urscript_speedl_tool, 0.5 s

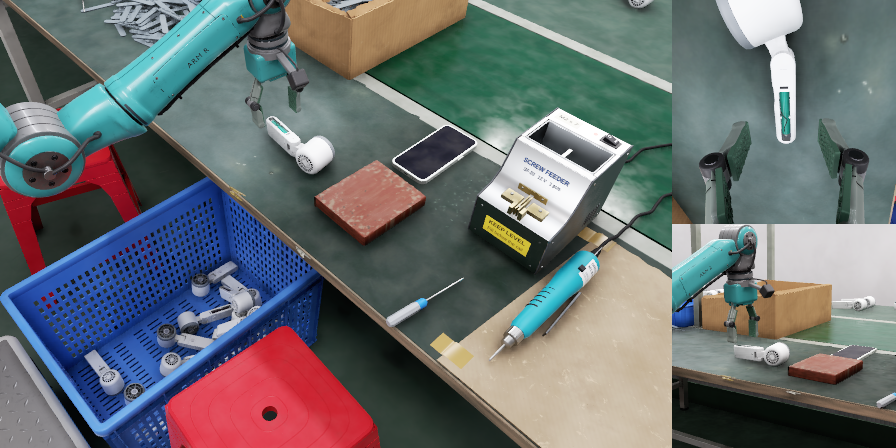R -91 616 838, 4 100 3, -82 5 -57, 62. Camera 1427, 2 73 68, 100 -2 0

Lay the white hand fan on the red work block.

speedl(in_tool([0.001, 0.002, 0.072, -0.07, 0.01, 0.00]), a=5)
rq_move(197)
